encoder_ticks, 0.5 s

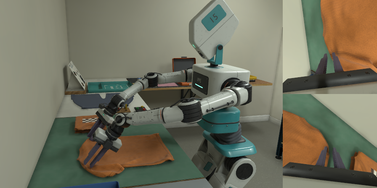R joints 85 10 -106 51 -113 46 -155, 745 -90 836, 61 5 -79, 42 -86 27, 24. L joints 84 25 -102 60 67 -44 -37, 743 196 836, 61 -5 -79, -79 -10 -60, 22. Torso joints 331. Base. Camera 677 1196 1416, -17 -95 -25, -99 17 1
3015,2163,839,2630,764,2570,290,24,2999,2337,892,2725,2805,1550,1629,22,331,0,0,2048

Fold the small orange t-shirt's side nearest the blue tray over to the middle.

3043,2164,848,2631,763,2577,295,30,3021,2340,909,2726,2803,1543,1620,28,331,0,0,2048
